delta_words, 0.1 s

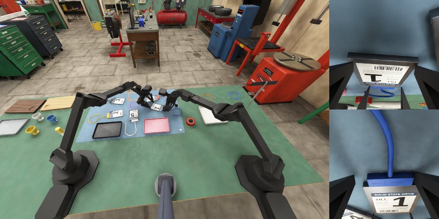R 3 648 590, -47 87 17, -31 1 -95, 60. L -104 642 616, 63 75 -20, 30 0 95, 63. Camera 1466, 0 75 66, 100 0 0

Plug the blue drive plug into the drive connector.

R up 2 L up 1 tipaway 0 open 1
